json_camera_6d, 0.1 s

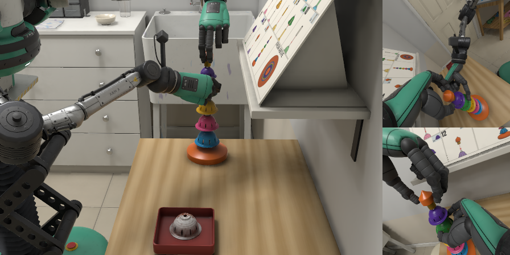R 43 -104 1184, 26 12 96, 95 12 -27, 22, tips 16 21 124, 16 71 125, 7 45 62, -10 43 56, -22 42 51. L 44 -192 1146, 2 89 45, 13 -45 88, 37, tips 15 -21 124, 24 -73 126, 6 -73 125, -10 -40 66, -22 -39 60. Base. Camera 653, -1 -89 -45
{"right": {"position": [0.043, -0.104, 1.184], "rotation": [0.148, -0.985, 0.088, 0.954, 0.119, -0.274], "gripper": 0.022, "thumb": [0.016, 0.021, 0.124], "index": [0.016, 0.071, 0.125], "middle": [0.007, 0.045, 0.062], "ring": [-0.010, 0.043, 0.056], "little": [-0.022, 0.042, 0.051]}, "left": {"position": [0.044, -0.192, 1.146], "rotation": [-0.991, -0.037, 0.126, 0.129, -0.451, 0.883], "gripper": 0.037, "thumb": [0.015, -0.021, 0.124], "index": [0.024, -0.073, 0.126], "middle": [0.006, -0.073, 0.125], "ring": [-0.010, -0.040, 0.066], "little": [-0.022, -0.039, 0.060]}, "base": [0.000, 0.000, 0.000]}

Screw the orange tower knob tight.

{"right": {"position": [0.043, -0.098, 1.186], "rotation": [0.156, -0.983, 0.094, 0.954, 0.125, -0.273], "gripper": 0.007, "thumb": [0.013, 0.041, 0.119], "index": [0.018, 0.051, 0.120], "middle": [0.007, 0.044, 0.063], "ring": [-0.010, 0.042, 0.056], "little": [-0.021, 0.042, 0.051]}, "left": {"position": [0.046, -0.192, 1.146], "rotation": [-0.976, 0.119, -0.184, -0.218, -0.440, 0.871], "gripper": 0.037, "thumb": [0.015, -0.021, 0.124], "index": [0.024, -0.073, 0.126], "middle": [0.006, -0.072, 0.125], "ring": [-0.010, -0.041, 0.065], "little": [-0.021, -0.039, 0.059]}, "base": [0.000, 0.000, 0.000]}
